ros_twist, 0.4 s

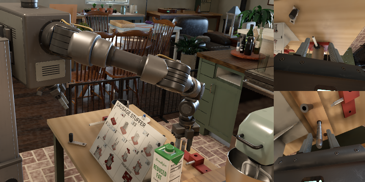R 510 -480 160, 0 0 -100, 92 -40 1, 42. L 298 186 175, 43 -25 -87, 50 87 0, 56. Base. Camera -420 -1165 852, 63 69 -36, 75 -65 7

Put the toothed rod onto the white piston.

right_twist: {linear: {x: 0.000, y: 0.000, z: -0.001}, angular: {x: 0.00, y: 0.00, z: 0.00}}
right_gripper: {position: 0.004}
left_twist: {linear: {x: 0.000, y: 0.000, z: 0.000}, angular: {x: 0.00, y: 0.00, z: 0.00}}
left_gripper: {position: 0.056}
cmd_vel: {linear: {x: 0.000, y: 0.000}, angular: {z: 0.000}}
